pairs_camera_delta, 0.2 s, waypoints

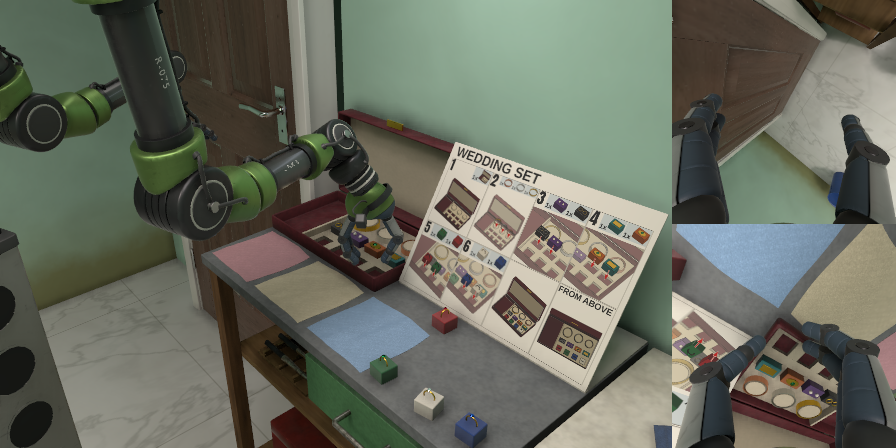R 66 60 1207, 3 88 48, -98 -6 17, 40, tips 0 -29 145, 12 28 147, -12 28 147. L -342 -159 1500, 27 57 77, -43 79 -43, 126, tips 0 75 145, 12 -74 147, -12 -74 147. Camera 1514, -4 -88 -47

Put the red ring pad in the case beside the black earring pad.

R: position x=+13 y=+8 z=-14 rotation rx=+0.4 ry=+10.0 rz=+5.7 grip=-1 thumb thumb_x=+0 thumb_y=+0 thumb_z=+0 index index_x=+0 index_y=+0 index_z=+0 middle middle_x=+0 middle_y=+0 middle_z=+0 | L: rotation rx=+0.1 ry=+0.0 rz=+0.0
